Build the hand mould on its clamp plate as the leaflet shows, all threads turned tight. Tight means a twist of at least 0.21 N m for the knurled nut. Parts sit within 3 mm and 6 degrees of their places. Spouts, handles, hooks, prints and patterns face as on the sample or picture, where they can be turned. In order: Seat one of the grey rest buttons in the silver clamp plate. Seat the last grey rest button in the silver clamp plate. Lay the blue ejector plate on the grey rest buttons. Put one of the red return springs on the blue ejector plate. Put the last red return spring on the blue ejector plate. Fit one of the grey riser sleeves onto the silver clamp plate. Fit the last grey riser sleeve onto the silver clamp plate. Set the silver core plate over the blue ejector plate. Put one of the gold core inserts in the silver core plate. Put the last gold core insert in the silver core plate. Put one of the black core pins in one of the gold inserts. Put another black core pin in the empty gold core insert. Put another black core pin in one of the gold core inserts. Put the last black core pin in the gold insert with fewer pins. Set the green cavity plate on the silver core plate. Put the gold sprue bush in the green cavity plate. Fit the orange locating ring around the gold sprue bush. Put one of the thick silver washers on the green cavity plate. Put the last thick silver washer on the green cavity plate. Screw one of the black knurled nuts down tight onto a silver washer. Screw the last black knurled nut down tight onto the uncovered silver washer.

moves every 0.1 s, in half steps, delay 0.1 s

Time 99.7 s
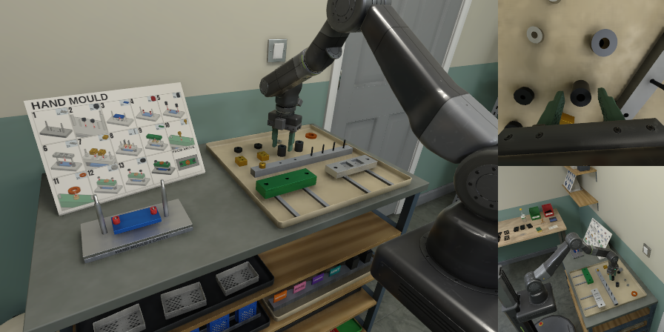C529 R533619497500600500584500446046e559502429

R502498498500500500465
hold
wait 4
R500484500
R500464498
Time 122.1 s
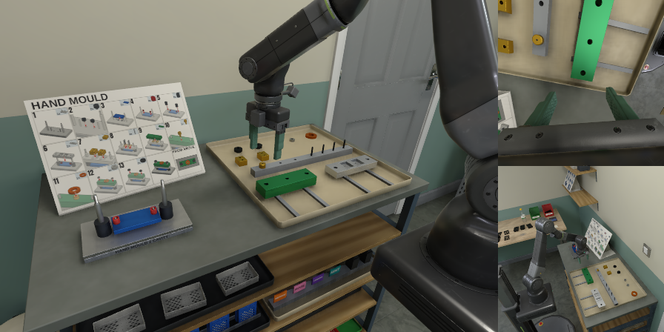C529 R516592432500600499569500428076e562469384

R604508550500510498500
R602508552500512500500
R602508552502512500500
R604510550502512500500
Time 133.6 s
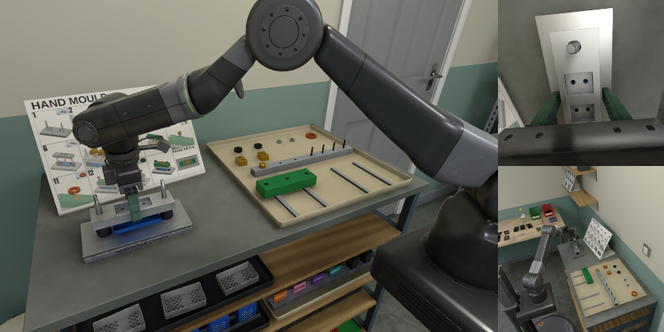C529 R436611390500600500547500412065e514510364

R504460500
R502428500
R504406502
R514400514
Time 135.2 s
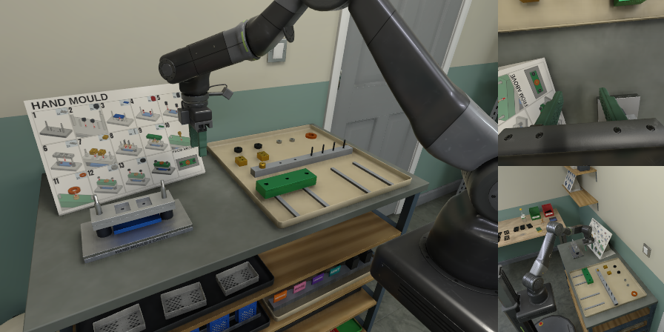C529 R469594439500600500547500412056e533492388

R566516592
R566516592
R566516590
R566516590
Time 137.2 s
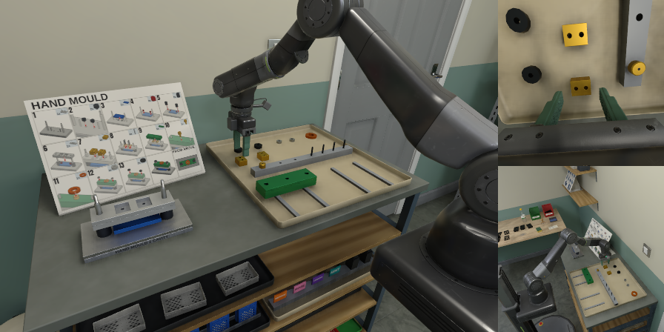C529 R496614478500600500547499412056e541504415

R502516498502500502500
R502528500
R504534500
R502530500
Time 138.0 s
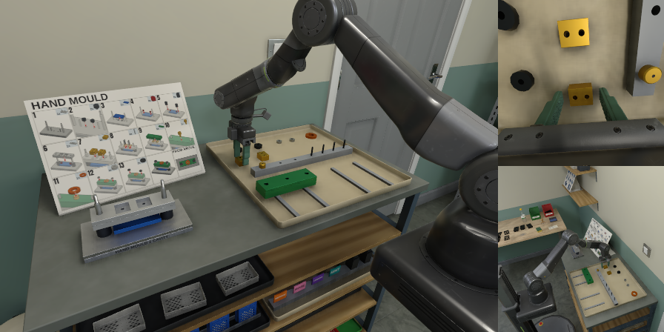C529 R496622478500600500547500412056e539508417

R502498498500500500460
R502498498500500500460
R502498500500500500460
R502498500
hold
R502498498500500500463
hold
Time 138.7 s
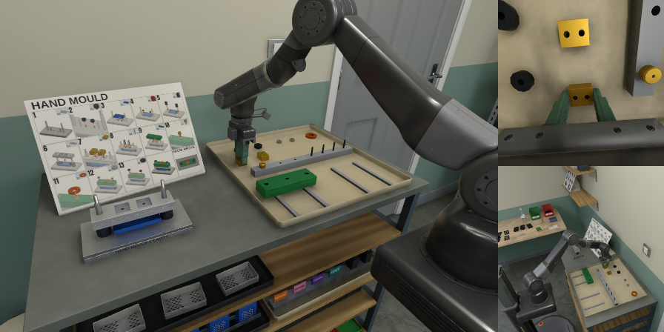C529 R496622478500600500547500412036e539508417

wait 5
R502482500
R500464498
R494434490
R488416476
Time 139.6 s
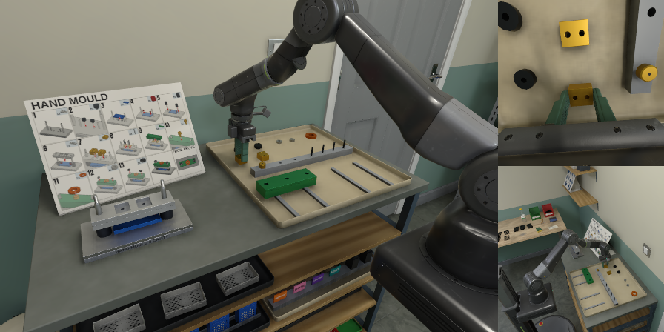C529 R496619478500600500547500412036e540506416

R472416456
R456432438
R444454422
R442470416
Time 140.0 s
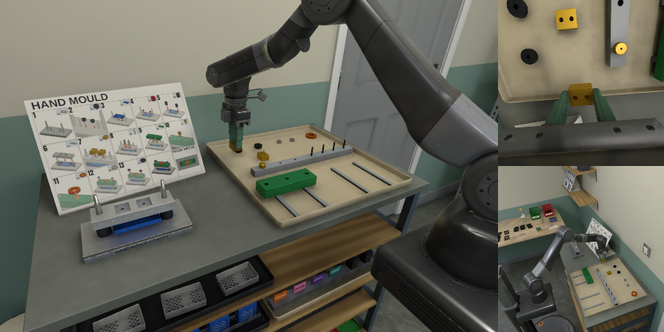C529 R490603470500600501547501412036e541497408

R440476414
R440478414
R440476414
R440476414500498502500
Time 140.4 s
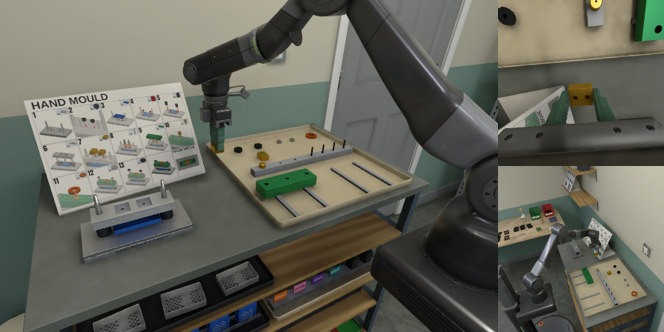C529 R477598452500600501547500412036e536494397

R440476414
R442478414
R440478414
R440478414
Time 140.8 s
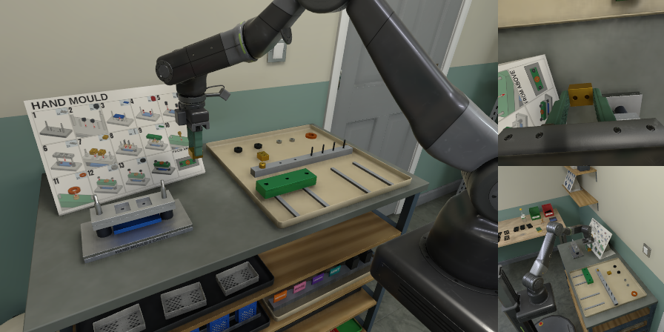C529 R464594434500600501547501412036e532492386

R440478414
R440476414
R440476414
R442476414
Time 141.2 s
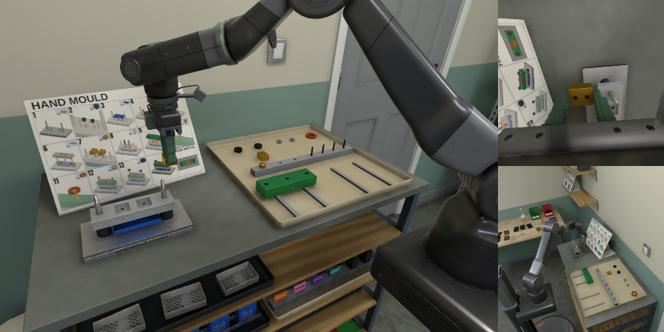C529 R450590415500600501547501412036e527494376

R442478414
R442480416
R444496420
R452518430
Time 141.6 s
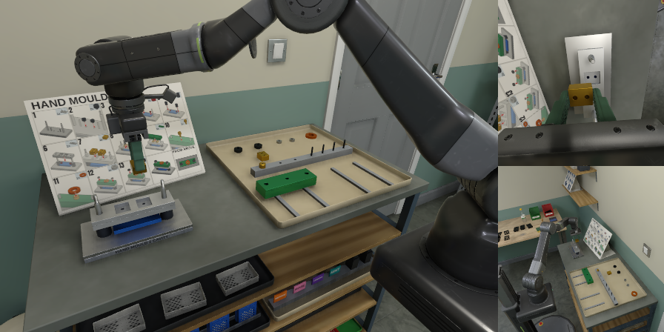C529 R437585397500600501547501412036e521499367

R472554456
R492578484
R502570500
R504546502
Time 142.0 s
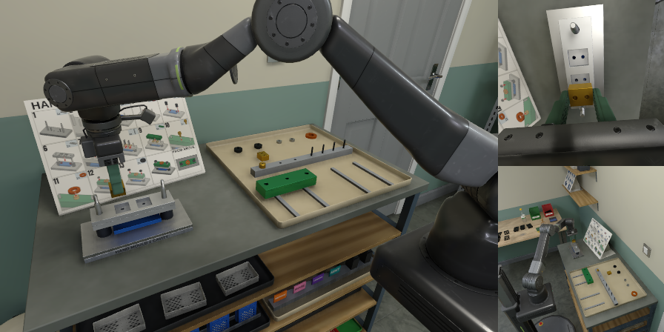C529 R430596387500600501547501412036e515507362

R504518500
R504504500
hold
hold
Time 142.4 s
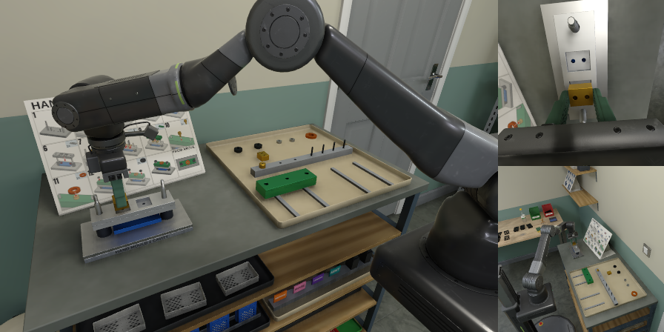C529 R430602388500600501547501412036e514510363

hold
R504504500
R504510500500500498500
R504510500
R502504498
R502500498
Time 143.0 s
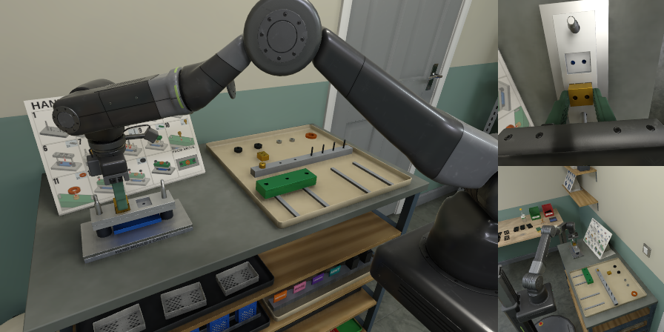C529 R430604388501600500547500412036e513511363

hold
hold
hold
R502504500
R502510500
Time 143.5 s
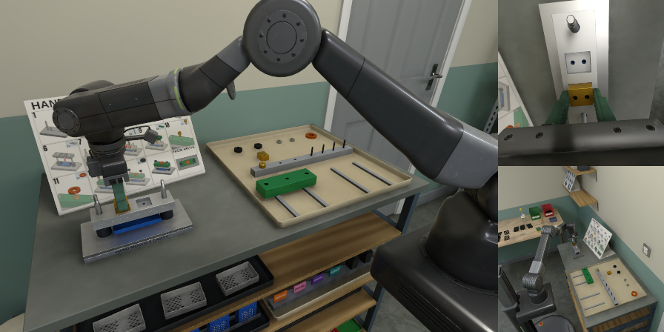C529 R430605388501600501547500412036e513511363

R504514500
R504514498
R502512498
hold
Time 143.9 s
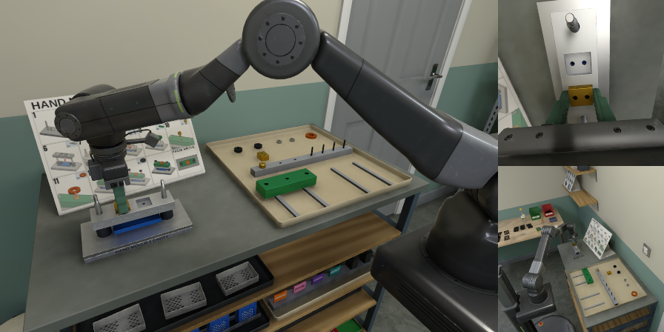C529 R430607388500600501547500412036e512512363

hold
R502504500
R502500500500500500510
R502500500500500500509
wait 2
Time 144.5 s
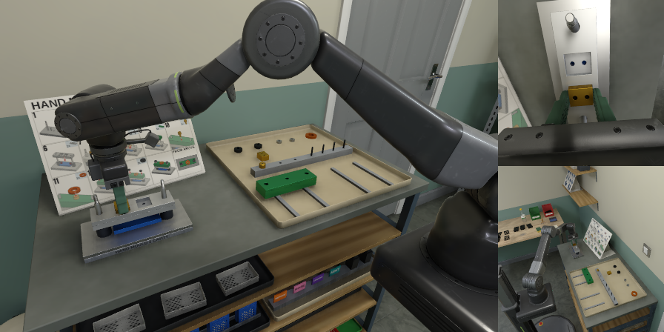C529 R430607388500600500547500412036e512512363

hold
hold
hold
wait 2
R504482498
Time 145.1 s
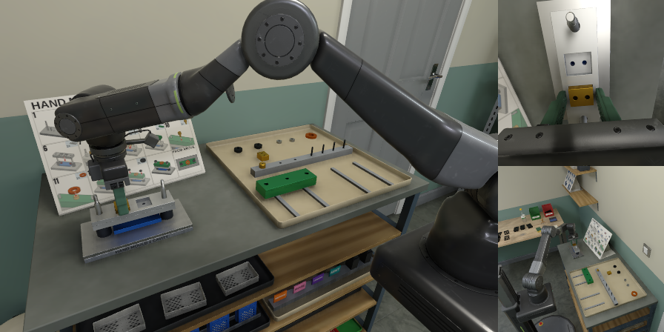C529 R430607388500600500547500412045e512512363

R504460498
R504430498
R506410504500500500511
R524416524
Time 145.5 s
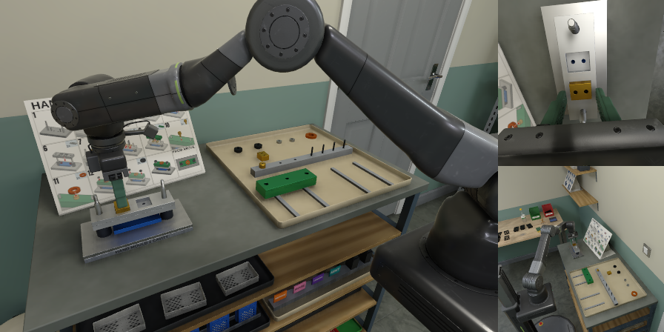C529 R431600388500600500547500412045e514509363

R544440550
R562474570
R570498580
R574512582
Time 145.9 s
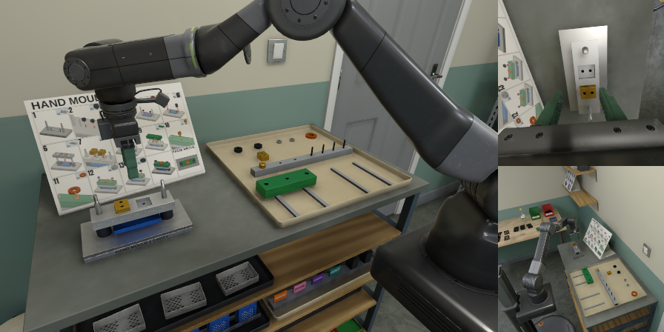C529 R438587397500600500547500412056e521499367

R574512582
R572512582
R572512584
R574512584
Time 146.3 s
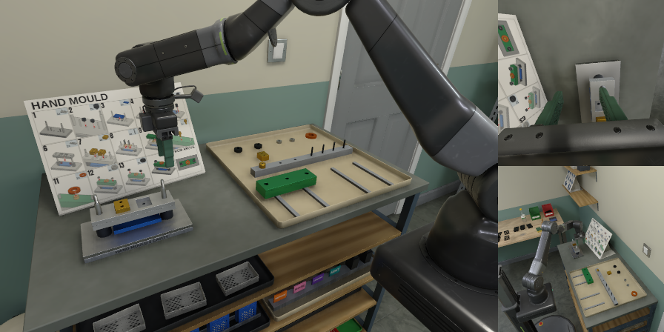C529 R453590415500600500547500412056e528492376

R574510582
R572510582
R574512582500502500500
R574512582
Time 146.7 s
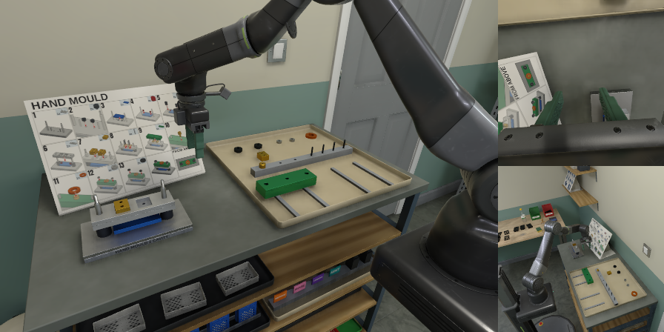C529 R468593433500600500547500412056e535489385

R574510582
R572510584
R572512584
R574512582
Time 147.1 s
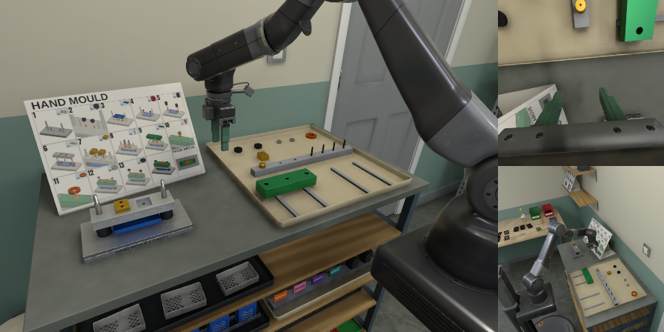C529 R483595450500600500547500412056e541489395

R574512582
R574512582
R572514582
R572516582
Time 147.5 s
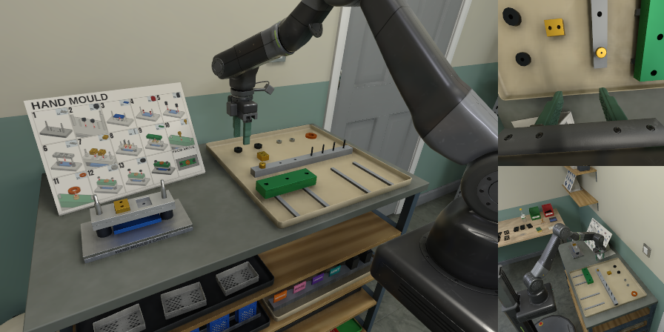C529 R499598468500600500547500412056e546490406

R570520580
R560542568
R544562550
R524560526
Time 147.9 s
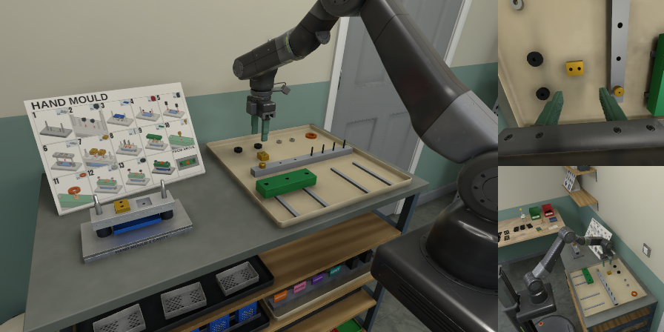C529 R513604485500600500547500412056e551495417

R510544508
R504520500
R502506498
hold
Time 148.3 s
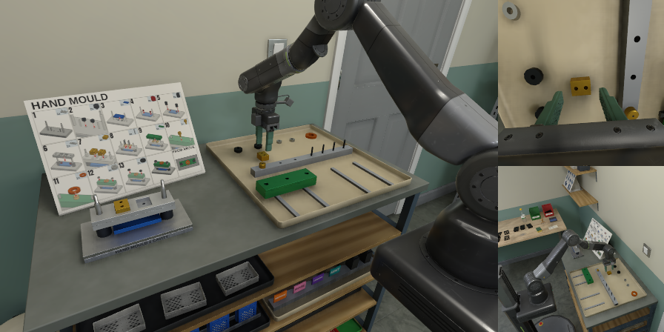C529 R516614489500600500547500412056e551501422

hold
R500506498
R500516498500500502500
R500528498
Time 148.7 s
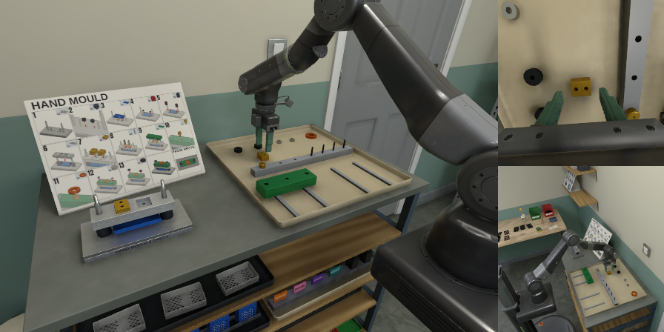C529 R516615489500600500547500412056e550501422

R502534498
R502530498
R502520498
hold
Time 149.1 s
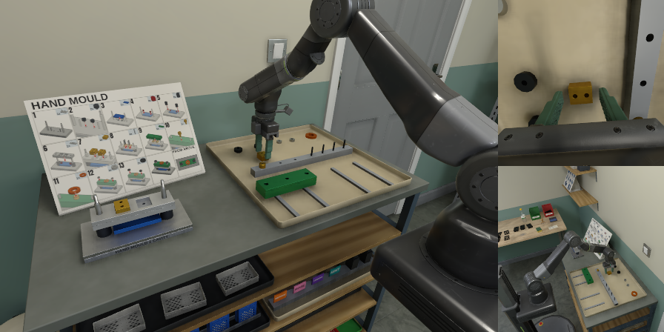C529 R516622488500600500547500412056e549505424

hold
R500498498500500500460
R502498498500500500460
R502498500500500500460
R502498500500500500460
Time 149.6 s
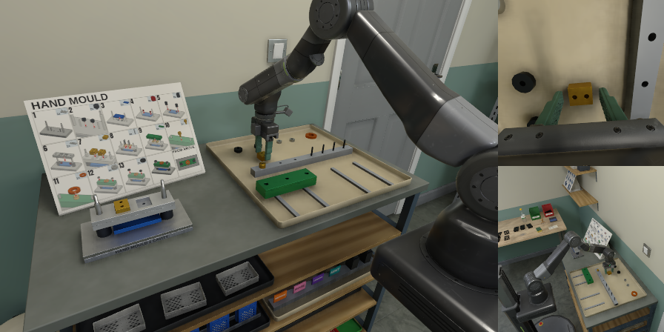C529 R516622488500600500547500412048e549505424

R500498498500500500490
R500498498500500500490
R502498498500500500490
hold
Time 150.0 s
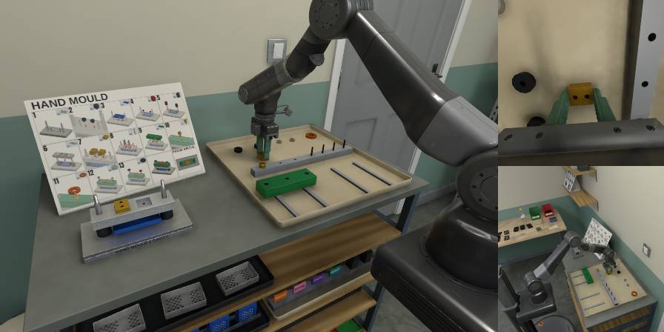C529 R516622488500600500547500412036e549506424

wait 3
R502482500
R500460498
R492430488
R480410472
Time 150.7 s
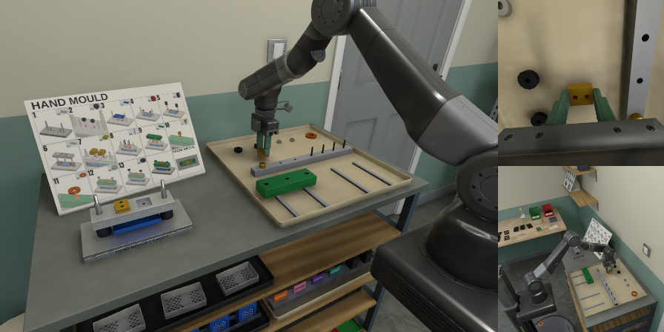C529 R515617488500600500547500412036e549504423

R464416450
R448436430
R436460418
R434472412
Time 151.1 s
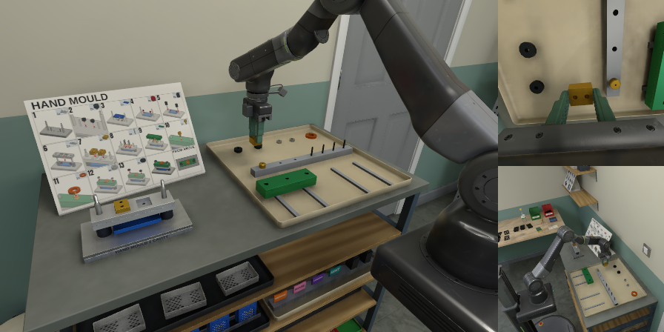C529 R506602477500600500547500412036e550493413

R434478410
R432478410
R432478412
R434478412
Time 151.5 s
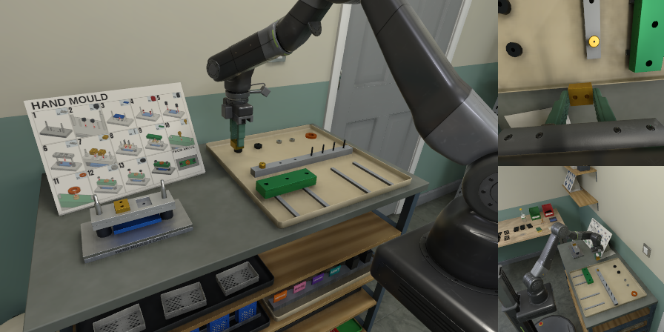C529 R492598458500600500547500412036e544489401

R434476412
R434478410
R434478412
R434478412
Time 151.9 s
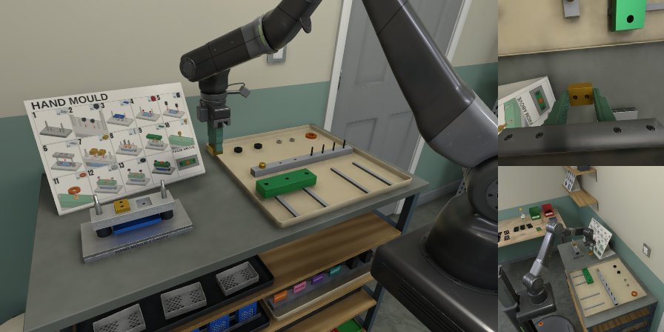C529 R477593439500600500547500412036e539487390

R434476412
R434478412
R434478412
R434478412
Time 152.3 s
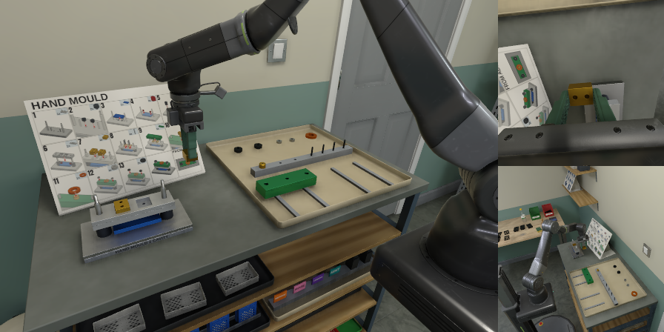C529 R462589421500600500547500412036e534487380

R434478412500498502500
R434480412
R436492414
R442510422
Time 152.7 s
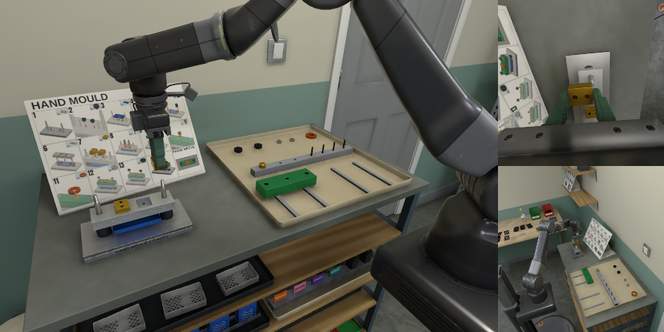C529 R448586402500600500547500412036e528491370

R466548452
R488580482
R502578498
R504550500
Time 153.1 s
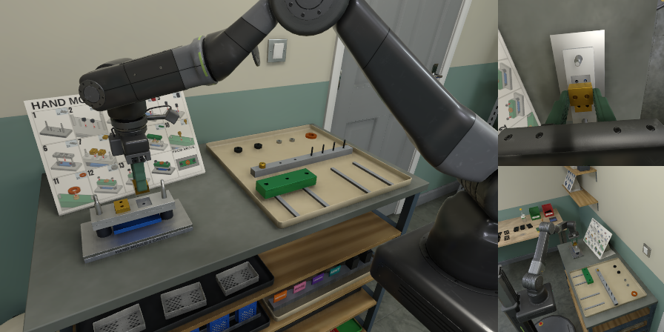C529 R441598393500600500547500412036e521498366

R504520500
hold
hold
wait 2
R502502498500500498500
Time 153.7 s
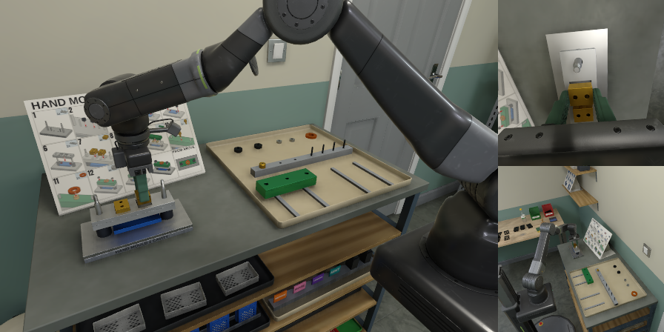C529 R441602393499600500547500412036e519501366

R502508498
R502510498
R502504500
hold
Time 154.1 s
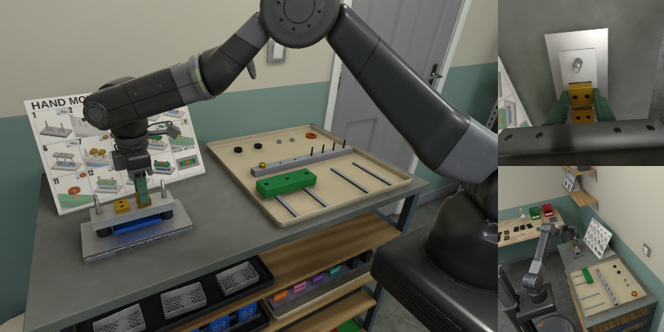C529 R441604393501600500547500412036e518503366

hold
hold
R502506500
R502512498
R504514498
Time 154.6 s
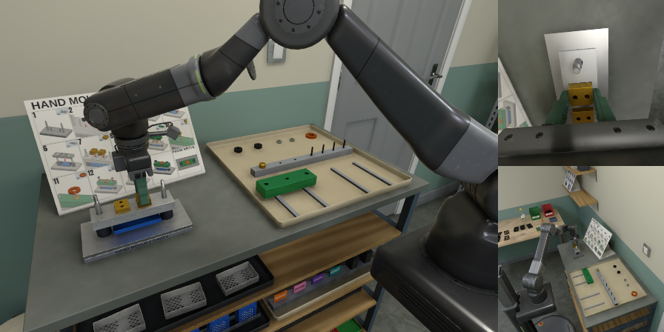C529 R441605393500600500547500412036e518503366

R502514498
R502512498
hold
hold
